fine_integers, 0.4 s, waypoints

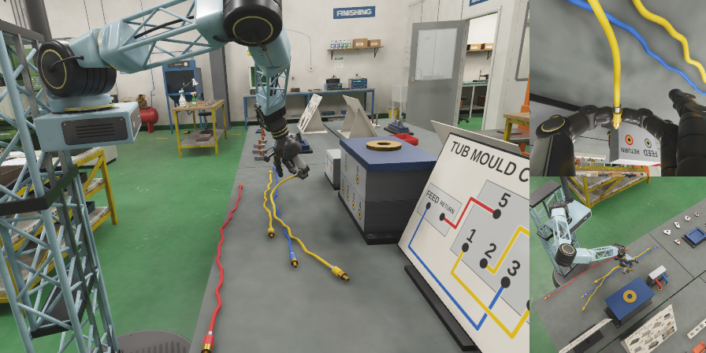R 700 100 87, 39 12 -91, -18 98 5, 9, tips 0 -19 157, 30 93 177, 0 14 160, -30 93 177. Camera 259 -1000 457, 26 92 -30, 96 -29 -5
69981,10020,8713,-2324,27148,1175,939,0,-1855,15716,3034,9338,17681,0,1415,16041,-3034,9280,17667

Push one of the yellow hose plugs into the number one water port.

69286,3651,8035,2039,27375,227,0,0,234,14367,3034,9394,17629,0,-2082,13350,-3034,9335,17633
